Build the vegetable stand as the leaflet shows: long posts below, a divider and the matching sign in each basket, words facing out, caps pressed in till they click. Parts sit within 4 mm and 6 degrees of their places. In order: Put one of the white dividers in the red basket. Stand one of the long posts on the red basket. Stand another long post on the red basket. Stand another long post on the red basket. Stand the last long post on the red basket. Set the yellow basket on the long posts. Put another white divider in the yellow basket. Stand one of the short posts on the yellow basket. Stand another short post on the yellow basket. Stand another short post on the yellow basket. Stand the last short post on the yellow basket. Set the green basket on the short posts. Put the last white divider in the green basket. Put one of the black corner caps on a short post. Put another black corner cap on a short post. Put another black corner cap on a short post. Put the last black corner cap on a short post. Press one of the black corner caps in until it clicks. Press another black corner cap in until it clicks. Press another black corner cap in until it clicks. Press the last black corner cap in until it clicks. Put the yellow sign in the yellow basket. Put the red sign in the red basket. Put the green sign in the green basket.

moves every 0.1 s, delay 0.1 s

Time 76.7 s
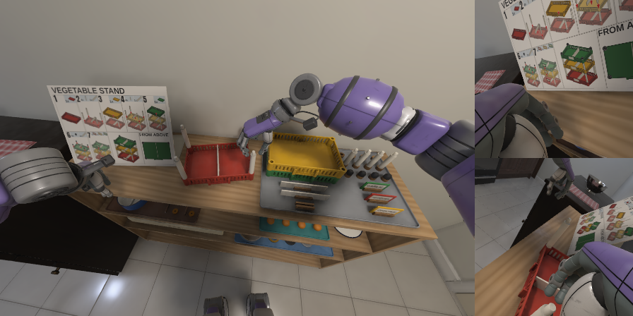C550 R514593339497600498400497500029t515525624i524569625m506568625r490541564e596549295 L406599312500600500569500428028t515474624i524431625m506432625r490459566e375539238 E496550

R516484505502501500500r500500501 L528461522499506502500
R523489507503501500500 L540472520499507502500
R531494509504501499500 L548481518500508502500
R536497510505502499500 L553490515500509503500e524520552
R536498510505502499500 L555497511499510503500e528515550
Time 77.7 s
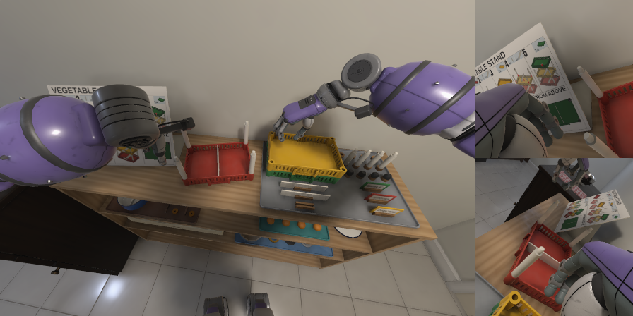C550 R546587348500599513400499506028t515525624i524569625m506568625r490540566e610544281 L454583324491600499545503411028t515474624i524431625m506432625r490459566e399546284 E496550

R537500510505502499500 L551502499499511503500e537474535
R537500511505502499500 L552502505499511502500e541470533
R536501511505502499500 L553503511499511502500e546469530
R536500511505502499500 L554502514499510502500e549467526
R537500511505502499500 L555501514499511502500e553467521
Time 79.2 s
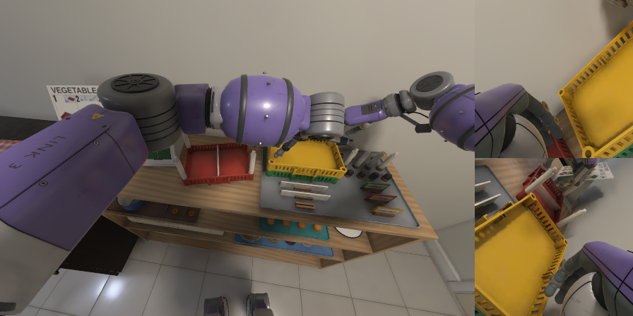C550 R596598363505593537401500515028t515525624i524569625m506568625r490540566e615546273 L535594339475597503489500401028t515474624i524431625m506432625r490459566e470542304 E496550

R503518501501501499500 L508531502500503500500e507529492
R501514501 L502524501e501522494
R500507500 L499512501501501500500e498513497
L499506500e498507499
R500500500 Le498501500
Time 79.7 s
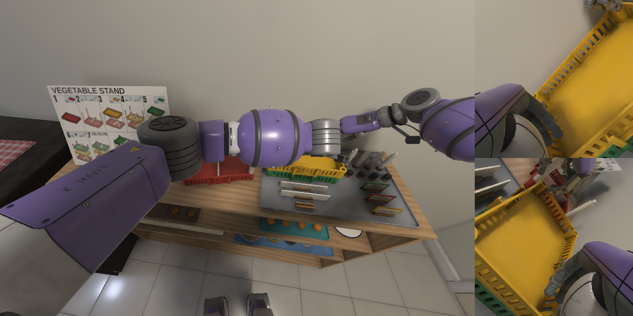C550 R597606364507592537401501516028t515525624i524569625m506568625r490540566e614548273 L539606340474597504485500401028t515474624i524431625m506432625r490459566e472552301 E496550

hold
R500502500t500503500i500497500m500498500 L500502499t500497500i500502500m500502500
R501507499500499501500t500505500i500495500m500496500 L501506499t500495500i500504500m500504500
R501513499500499502500t500505500m500496500 L502511498500500501500i500504500m500504500e504510495
R501517499t500505500i500495500m500496500 L502515498t500496500i500504500m500505500e504516493
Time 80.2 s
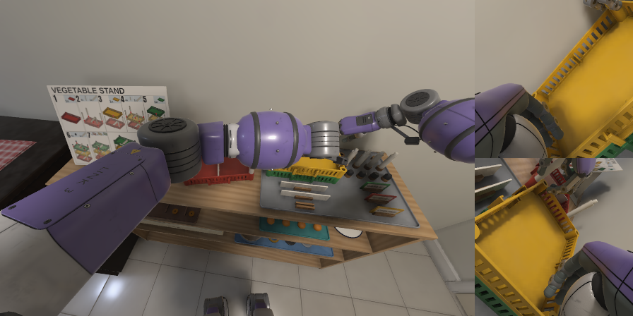C550 R598607364505592538401500515022t515528624i524565625m506566625r490540566e614550274 L539607340474597505485501401022t515471624i524434625m506435625r490459566e473554300 E496550

R500517500t500504500i500495500m500496500 L501516499t500496500i500504500m500504500
R500513500t500504500i500495500m500496500 L500513500t500496500i500504500m500505500
R500507500t500504500i500495500m500496500 L500507500t500496500i500505500m500505500
Rt500504500i500495500m500496500 L500503500t500496500i500505500m500505500
R500501500t500505500i500495500m500496500 Lt500496500i500505500m500505500
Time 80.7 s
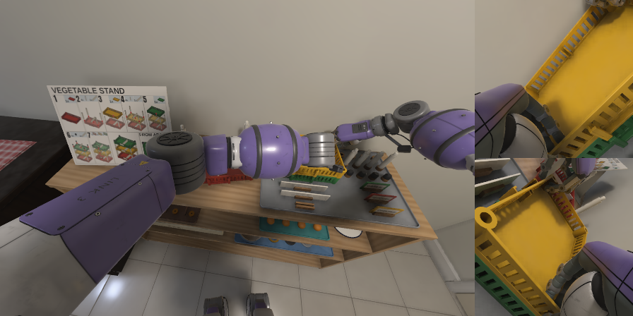C550 R598614364505593538401499515008t515535624i524557626m506559625r490540566e612552275 L539613340474596505485500401008t515465624i524441625m506443625r490459566e474558299 E496550

Rt500505500i499494500m500495500 Lt500496500i500505500m500505500
Rt500505500i499500500m500495500 Lt500496500i500505500m500505500
Rt500502500m500495500 Lt499500500i500505500m501500500
Rt500507498i499494498m500498499 Lt500493498i499503499m500503498
Rt502519492i498487496m499492495r500500498 Lt502479492i497508496m499509495r500500497
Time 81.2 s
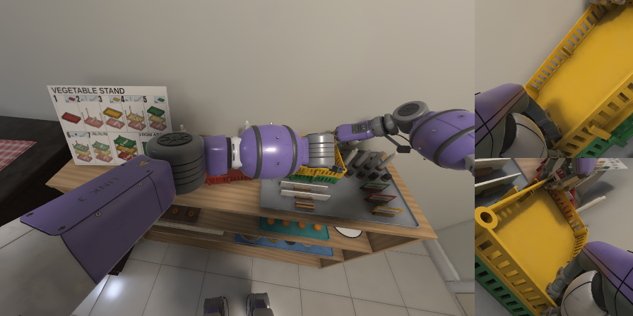C550 R598614364505593538401499515002t515539625i523556626m507555626r490540566e612552275 L539613340474596505485501401002t515463625i524446626m507446626r490459566e474558299 E496550

Rt504531485i496482493m498486492r500500497 Lt504468484i496513493m498515491
Rt505534482i495481492m498484491 Lt504467482i496515492m498516491r500500497
Ri496481491r500500497 L500500500i497517493m498517491r500500497
R500499500r500500497 Lt504468483i498517492r500500497
R500498499m497486492 L500497500i497516493r500500497
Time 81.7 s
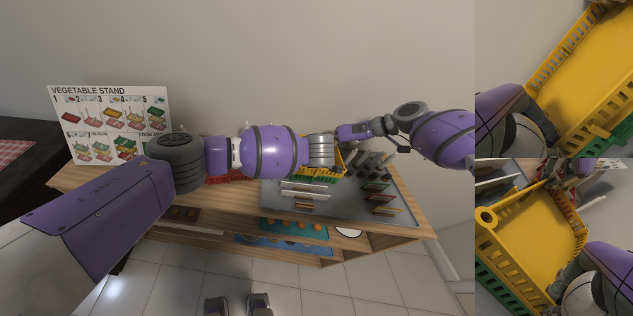C550 R598614364505593538401499515000t516540624i524553626m508553624r490541562e612552275 L539614340474596505485501401000t516460624i526447625m507447625r490459562e474558299 E496550

R500495500r500500497 L500495500i494515493r500500497
R500491500 L500492500
R500489500 L500489500r500499497
R500484500r500501498 L500484500
R500479500 L500479500
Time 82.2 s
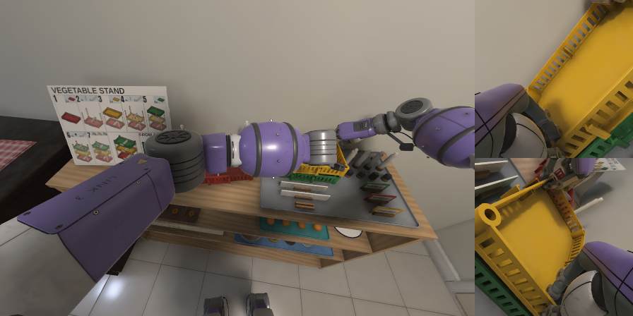C550 R598610363505593538401499515000t516540624i523553626m509553625r490541558e613550274 L539610340474596505485501401000t515460624i523447625m505447625r490459557e473556299 E496550

R500470500 L500470500m500517490r500499499
R499463500r500501499 L499463500
R497458499e506482497 L497458500500499500500e497472508
R493458500 L493458499e493461511
R482462501500499500500 L483462498500498501500e484461511
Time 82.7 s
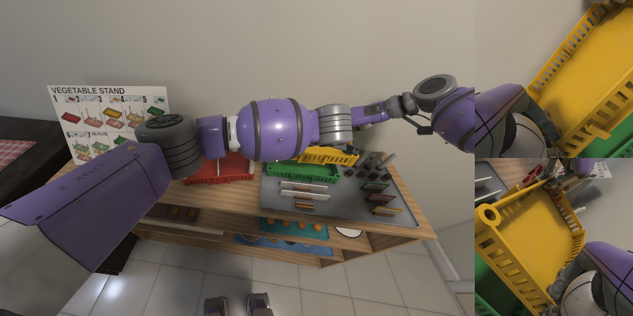C550 R597592363505592538401499515000t516540624i523553626m509553625r490542556e616543272 L538592340474596505485501401000t515460624i523447625m505447625r490457556e471544303 E496550

R470469502501497500500 L472469497500497501500e475467509
R461477502501497501500 L463477497500497501500e467474507
R457485503501497501500i496482492m496485491r499501499 L459485496501496501500e463483505
R455493503501496501500 L458492496501496501500e462493503
R456495503501496500500 L458495496500496501500e462496501
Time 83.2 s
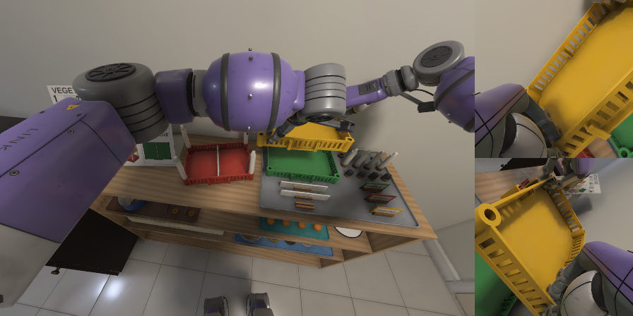C550 R579579365502592539401498510000t516541624i525553626m507554625r490543556e614541276 L522579338473596505490502401000t515460624i523447625m505447625r490457556e454532307 E496550

R456498502501497500500 L458497496500496501500e463489499
R454499502501497501500 L457499496500496501500e462487497
R455498502502496501500 L458499496501496501500e463491494
R456499503502496501500 L459499496501496501500e464497492
R455500503501496501500 L458499496501496501500e463499491
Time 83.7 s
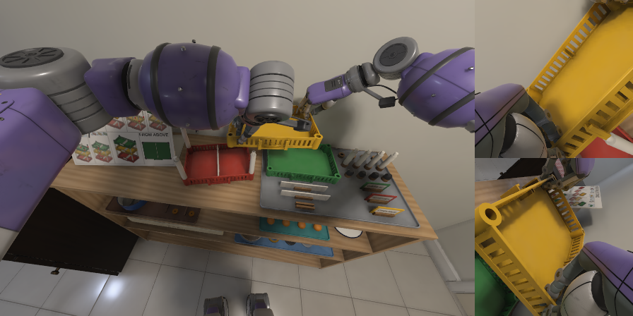C550 R555578366499591541400497504000t516540624i526553626m506554625r489543555e609542284 L499578336472596504496504400000t515460624i523447625m505447625r490457556e434528305 E496550

R454501502501496500500 L458500496500496501500e463499489
R455499502501496500500 L459500496500496501500e464499487
R456498503501497501500 L460499496501496501500e465498485
R456502502501497501500 L459502495500496501500e465500483
R456502502502496500500 L460502496501496501500e466501482
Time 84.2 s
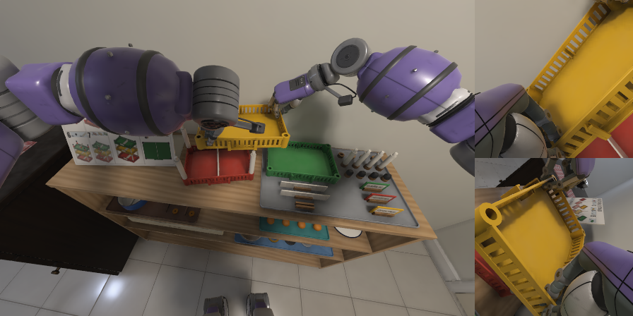C550 R531579368496591541400496497000t516540624i526553626m506554625r489543555e598544294 L477578334471596504503505400000t515460624i523447625m505447625r490457556e415528297 E496550

R460503503502496500500 L464503497501497501500e470502482
R466506502501497501500i493481491m499486492 L469506497500497501500e475503484
R477508501501498501500 L479509497500497501500e484504489
R488511500 L489511498e491505494
R496507500500499500500 L497507499
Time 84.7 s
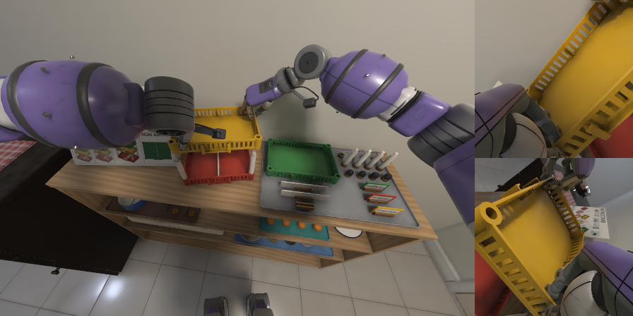C550 R513582369493590543400496492000t516540624i525553626m509553625r489543555e590547299 L462582332470595503508506401000t515460624i523447625m505447625r490457556e404530290 E496550

hold
L500499500
hold
R500500500 L500500500
R499504501501499500500 L500504499501499500500
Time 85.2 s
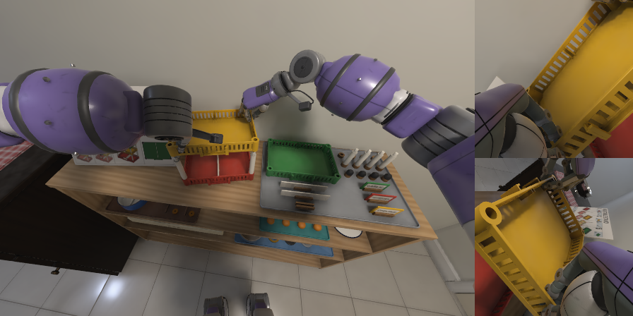C550 R513583369493590542400496491000t516540624i525553626m509553625r489543555e589547300 L461583332470595503508506401000t515460624i523447625m505447625r490457556e404530290 E496550

R498508502501498500500 L500508499501498500500
R498507502 L500506499
L500502500
R500499500501500500500
hold
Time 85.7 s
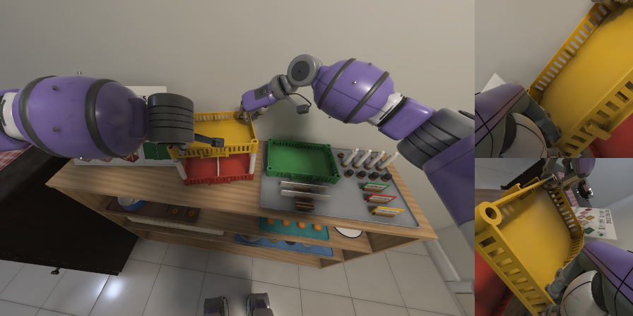C550 R512585369492590543401496490000t516540624i525553626m509553625r489543555e589548300 L461585332470595503510507401000t515460624i523447625m505447625r490457556e404532290 E496550

hold
Lm500518489r500499500
hold
R500500499 L499500500
R500502499 L499501500
R500503500 L500503500
R500503500t505533482 L500504500
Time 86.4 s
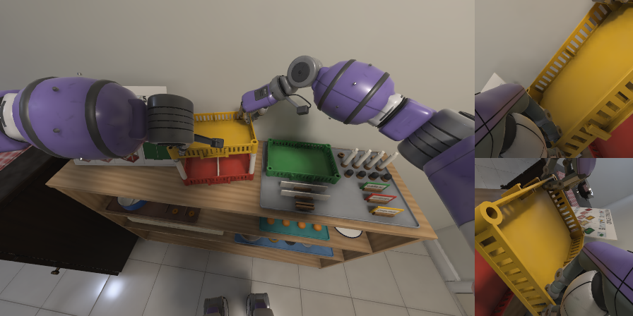C550 R512586369492590543401496490000t516540624i525553626m509553625r489543555e589549300 L461586332470595503510507401000t515460624i523447625m505447625r490457556e404532290 E496550

R500503500 L500503500
R500503500 L500503500
R500503500 L500503500
L500502500
R501501500
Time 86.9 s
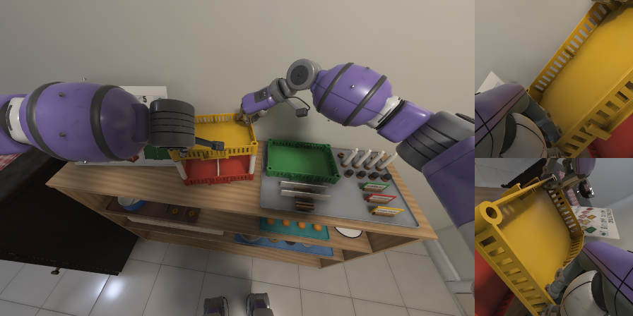C550 R512588369492590543401496490000t517540624i525553626m509553625r489543555e589549300 L461588332470595503510507401000t515460624i523447625m505447625r490457556e404533290 E496550

L500500500
hold
R500500500
R500501500 L500501500
R500502500 L500502499
R500503499 L500503499
R500503499 L500503500
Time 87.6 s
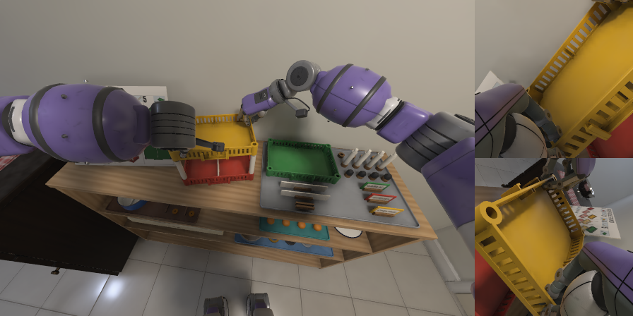C550 R512589369492590543401496490000t517540624i525553626m509553625r489543555e589550299 L461589332470595503510507401000t515460624i523447625m505447625r490457556e404534290 E496550

R500503500 L500503500
R500503500 L500502500501500500500
hold
L500501500
Lt504468484i496516492
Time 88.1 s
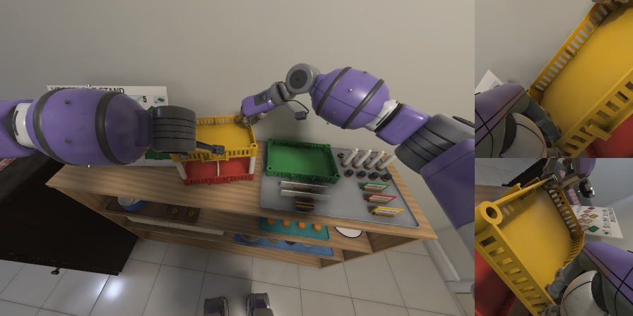C550 R512590369492590544401496490000t517540624i525553626m509553625r489543555e589550299 L461590332470595504510507401000t515460624i523447625m505447625r490457556e404535290 E496550

hold
Rt504526488i495485493m496488493 Lt503475489i497512495m500514492
Rt501509497i498495498m498496498 Lt501491497i497504499m500505498
R500500500t500499500i500501500m501500500 L500500500t500500499i499499500m501499500
Rt500499500i499502500m502501500 Lt500501500i500498500m502498500
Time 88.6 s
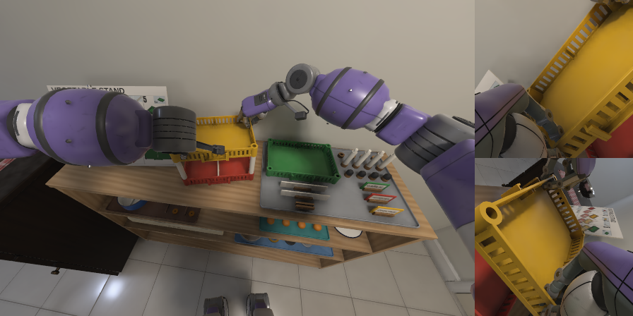C550 R512590369492590543401496490000t517539625i526553626m507554625r489543555e589550299 L461590332470595504510508401000t514461624i524447625m504447626r490457556e404535290 E496550

R500498501t500499500i500502500m501502500 L500498500t500501500i500498500m501498500
R500490501t500499500i500502500m501502500 L500490500t500501500i500497500m500498500
R501480500500501501500t500495500i500507500m501506500r500499502 L499480499t500505500i499494500m500494500r500501501
R503475496499503501500t499489500i499511500m499510500r500499505 L494473496500498499500t500511500i499489500m500489500r500502505e494483495
R506477493499506501500t499492499i499509499m498508500 L487473492500496498500i499490500m501490500r500503507
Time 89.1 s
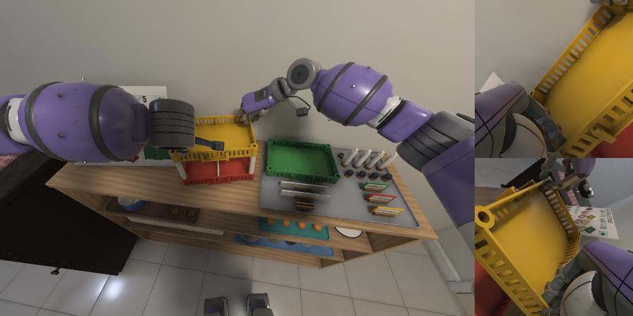C550 R512584369492590543401495491009t516535625i526559626m510559625r489543556e590548299 L460584331470595504510508401009t514466624i524442625m505441626r490457557e403531289 E496550

R510485489498511502500i499505499r501499505 L475481489501491496500t501506500i500493500r500502507
R513496485496515503500t499499500i499501500m498501500r501499505 L463492487501487494500r500501505
R514503482496517503500r500499505 L457501491501485493500
R515506481496517503500r500499504e522496482 L453505495501484492500r500500502
R516508481496518504500r500499502 L449509495502484493500
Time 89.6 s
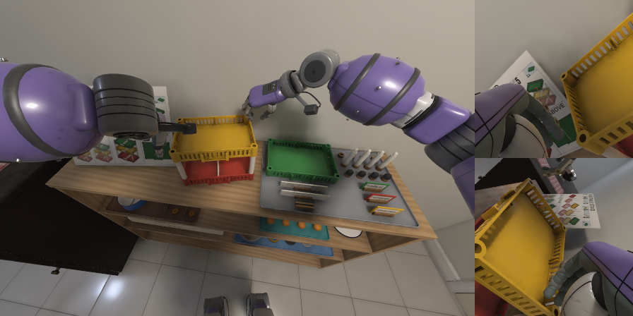C550 R518580362498592540402491515022t515528624i524566626m507565625r490541565e600545292 L444578327479598500531507405026t515474624i524433625m506433626r490460565e389531275 E496550

R517508482496518504500 L447512493502484493500
R517511481495519504500 L447516489501485493500
R517510481495519504500 L450519485501487494500
R517510481496518504500 L458525478501489495500
R517512481496519504500 L465531472501490495500
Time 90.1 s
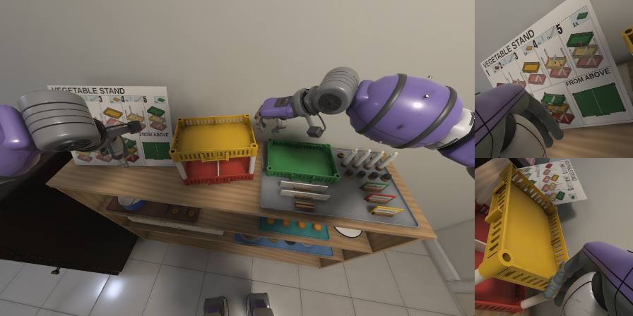C550 R528585352504594533413487547022t515528625i524566626m506565625r490540566e609546282 L418587321491600499555504417026t515474624i524433625m506433626r490460566e377534250 E496550

R517512481495519504500 L475535467502491496500
R517512482495518503500 L483538465501492497500
R518512482495518503500 L490542465501494497500
R517512482496519504500 L497543468500495498500
R517512482496519504500 L502540473500496498500
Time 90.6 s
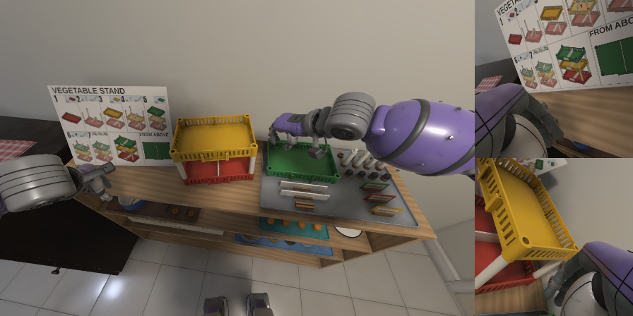C550 R537592342507597523435486574022t515528625i524566626m506565625r490540566e615548273 L407607304499600500567501425026t515474624i524433625m506433626r490460566e374535233 E496550

R517512482495518503500 L506535480
R518513485495518503500 L505528489
R518515489496518503500 L502521496500499500500
R519517491496519503500 L500513499
R518518492496518504500
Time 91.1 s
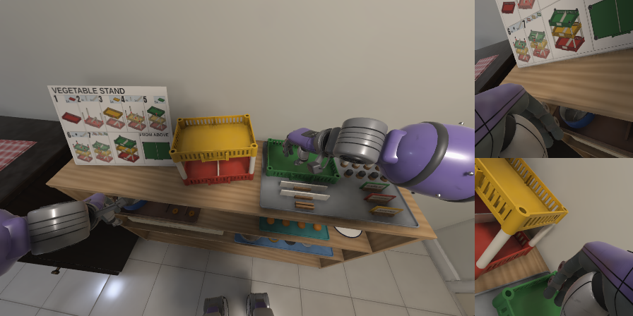C550 R547600333507599513468490594022t515528625i524566626m506565625r490540566e618548266 L409623296500600500569500428026t515474624i524433625m506433626r490460566e375539236 E496550

R518519492496518504500
R517519490495517503500
R515518483495517503500
R514516477496517503500
R512516474497515502500
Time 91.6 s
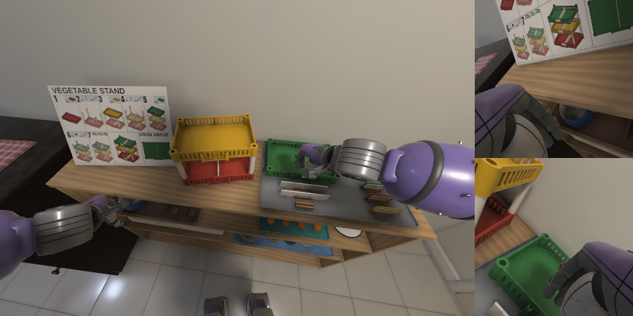C550 R556609325502600504500496600022t515528625i524566626m506565625r490540566e620549261 L409623296500600500569500428026t515474624i524433625m506433626r490460566e375539236 E496550

R509517476497513502500e503498493
R506519484497510502500
R503518493498506501500
R500512498
R500504499500501500500
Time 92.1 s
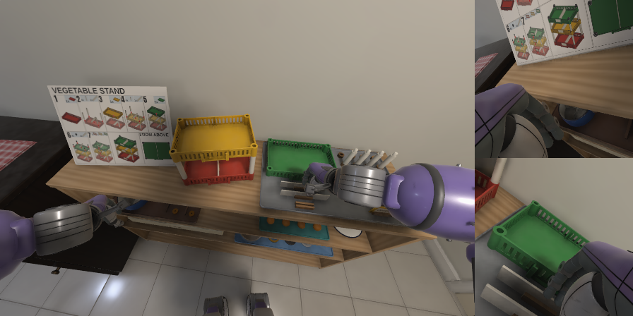C550 R558618318500600500514500599022t515528625i524566626m506565625r490540566e620550259 L409623296500600500569500428026t515474624i524433625m506433626r490460566e375539236 E496550

R500500500
hold
hold
hold
R500506499t500506500i500494500m500495500
R500512498
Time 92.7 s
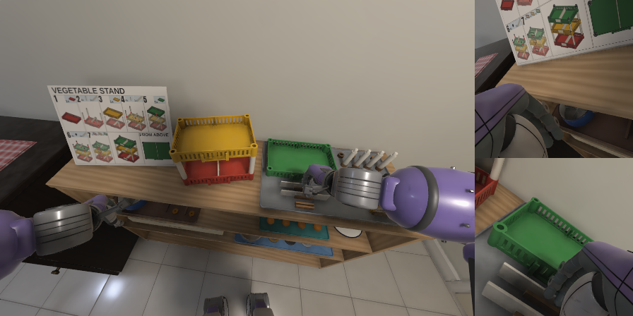C550 R558618318500600500515500599022t515528625i524565626m506565625r490540566e620551259 L409623296500600500569500428026t515474624i524433625m506433626r490460566e375539236 E496550

R500515498t500506500i500493500m500495500
R500514499t500505500i500493500m500495500
R499510500t500505500i500493500m500495500
R500506500t500505500i500493499m500495500
Rt500505500m500495500
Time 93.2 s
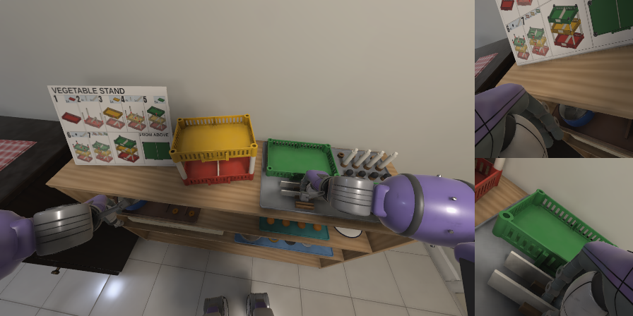C550 R558624317500600500515500599004t515537625i524555626m506556625r490540566e619553259 L409623296500600500569500428026t515474624i524433625m506433626r490460566e375539236 E496550

Rt500501499i499498499m500495500
Rt500506498i498495499m500498499
Rt501514495i498492497m499496497r500500498
Rt502521492i497489496m499493495r500500497
Rt503522491i497488495m499492495r500500497
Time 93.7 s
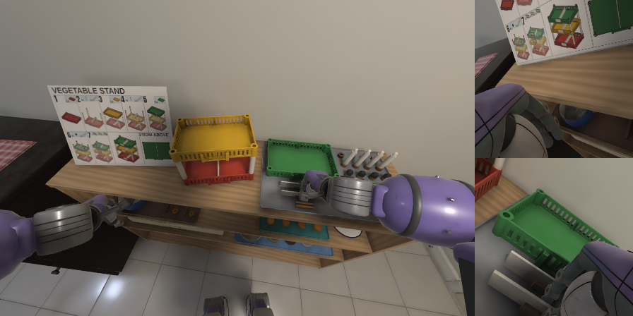C550 R558625317500600500515500599000t515539625i524553626m506554625r490540565e619553259 L409623296500600500569500428026t515474624i524433625m506433626r490460566e375539236 E496550

Rr500500497
Rt502520492r500500497
R500500500r500500497
R499496500r500500497
R499492499
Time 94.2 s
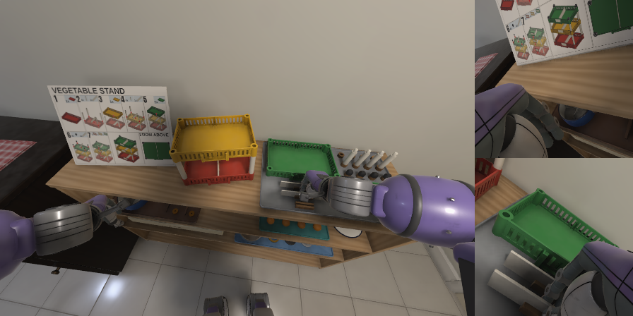C550 R558624317500600500515500599000t515540624i524553626m506554625r490540560e619553259 L409623296500600500569500428026t515474624i524433625m506433626r490460566e375539236 E496550

R500485500r500501497
R500482500
R500481504
R502480509r500501499
R502476513
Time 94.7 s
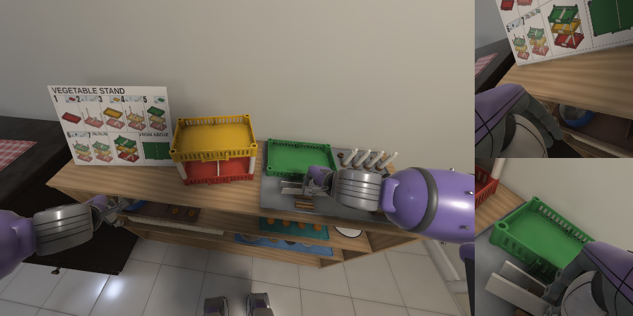C550 R558616318500600500515500599000t514540624i524553626m506554625r490541557e620550259 L409623296500600500569500428026t515474624i524433625m506433626r490460566e375539236 E496550

R502473515
R501470518500498500500r500501499
R499468520501497501500
R496466521501496501500
R493465521501494502500
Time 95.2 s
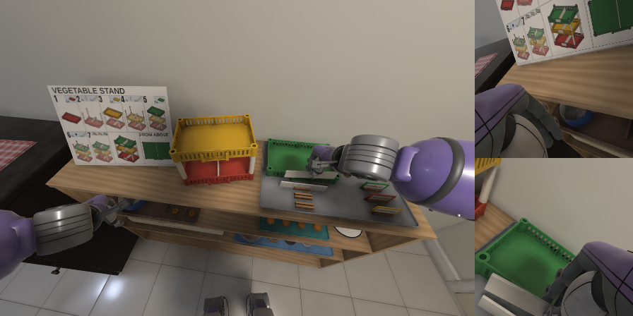C550 R558599328499600501511499599000t514540624i524553626m506554625r490543555e620546262 L409623296500600500569500428026t515474624i524433625m506433626r490460566e375539236 E496550

R488463517502491502500
R482461513503488503500e499489510
R477466507504485504500e498490509
R474471504504483504500e497496508
R471479501504482504500
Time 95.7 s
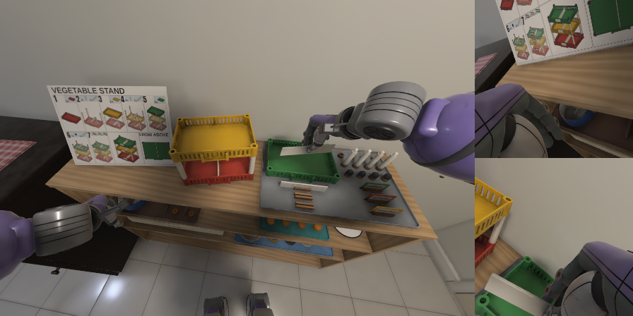C550 R550582334494600505491495599000t514540624i524553626m506554625r490543555e619542267 L409622296500600500569500428026t515474624i524433625m506433626r490460566e375539235 E496550

R471487499504482504500
R471493497504482505500
R472495495504482505500
R472497495503483505500
R472498497503482504500
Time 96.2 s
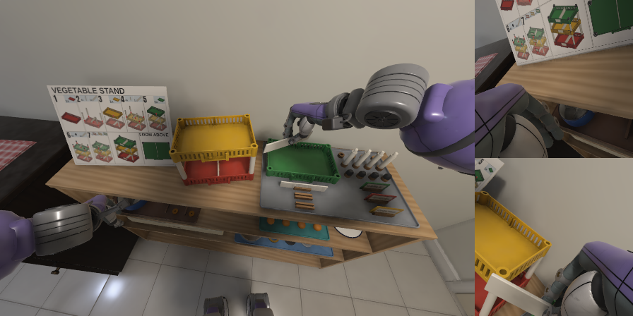C550 R534576333484598508460486590000t514540624i524553626m506554625r490543555e616544271 L409622296500600500569500428026t515474624i524433625m506433626r490460566e375539236 E496550

R473499504504482504500
R473499510504482505500
R474499514504482505500
R474499515504482505500
R474499514504482505500
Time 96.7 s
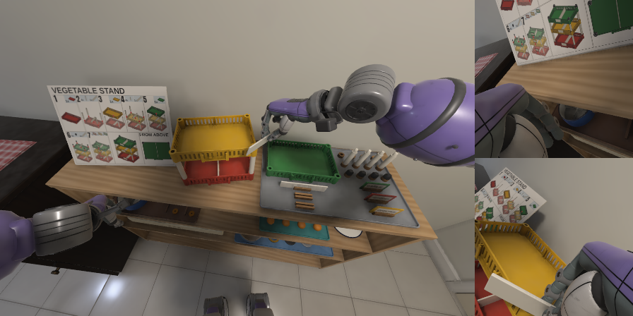C550 R519575337474596508434476571000t514540624i524553626m506554625r490543555e610549279 L409622296500600500569500428026t515474624i524433625m506433626r490460566e375539236 E496550

R474499514504482504500
R474499514504482504500
R474499514504482504500e478507521
R474499514505482505500e476507521
R474500514505482505500
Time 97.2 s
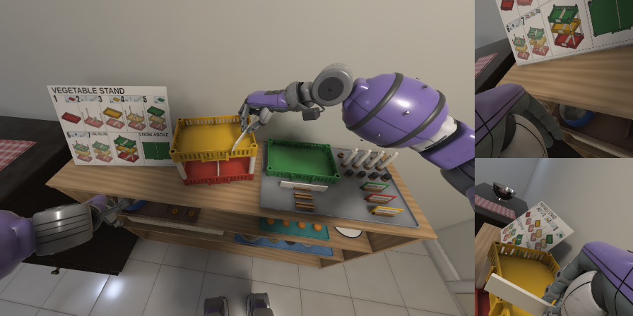C550 R505574344464593504417466544000t514540624i524552626m506554625r490543555e599553290 L409622296500600500569500428026t515474624i524433625m506433626r490460566e375539236 E496550

R475501514504483504500
R476501514504483503500
R476501514504483504500t504519492i497488495
R478503512504484504500
R480505511504485504500
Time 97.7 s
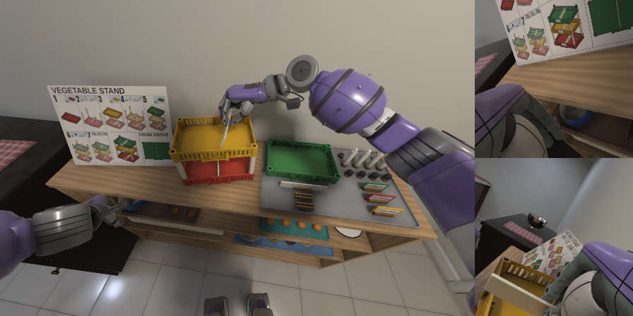C550 R490575352456590497411457511000t515540624i525552626m506554625r490543555e582558300 L409622296500600500569500428026t515474624i524433625m506433626r490460566e375539236 E496550

R482506510504487503500
R488509507503490502500
R493510504502492501500
R498507501501496501500
R499502500
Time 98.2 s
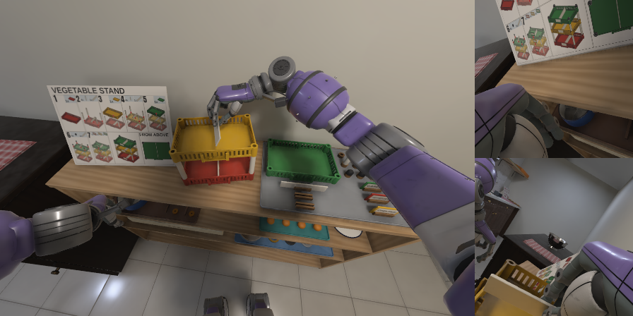C550 R484579355454588493412453494000t515540624i525552626m506554625r490543555e570560305 L409622296500600500569500428026t515474624i524433625m506433626r490460566e375539236 E496550

hold
hold
R500500500498502499500
R499500500496505499500
R499500500496506499500
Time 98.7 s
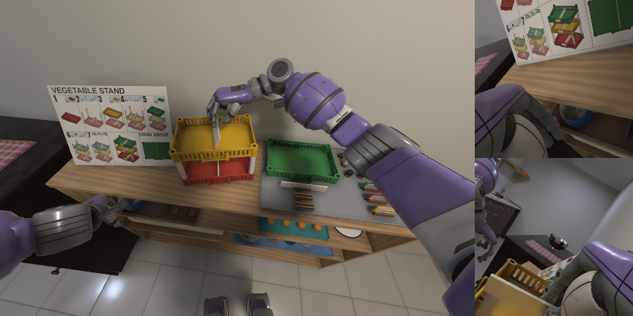C550 R484579355454588492411454498000t515540624i525552626m506554625r490543555e571560304 L409622296500600500569500428026t515474624i524433625m506433626r490460566e375539236 E496550

R499500500497505499500
R499499500498503499500
hold
hold
hold
R500502500i495487494
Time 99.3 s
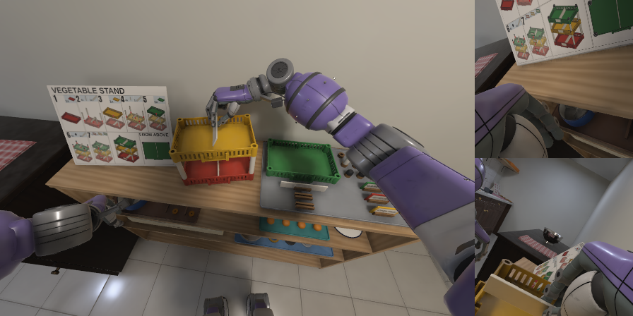C550 R484579355455589492411455504000t515540624i525552626m506554625r490543555e571560304 L409622296500600500569500428026t515474624i524433625m506433626r490460566e375539236 E496550

R500504500
R500505500
R500505500
R500504501
R500501503
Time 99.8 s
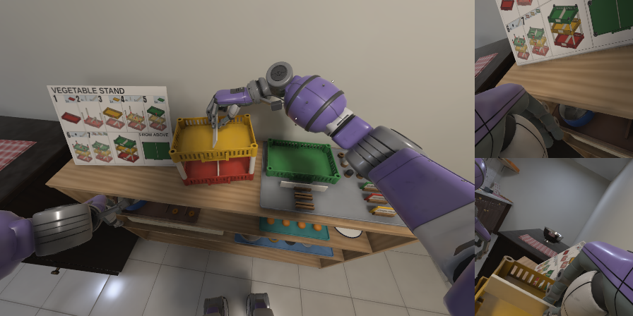C550 R484581355454589492411455504000t514539624i522552626m506554625r490543555e571561304 L409622296500600500569500428026t515474624i524433625m506433626r490460566e375539236 E496550

R500501502501500500500
R500502500503500500500
R500504499503500500500
R500504498i498488495m500492497
R500504498501500500500
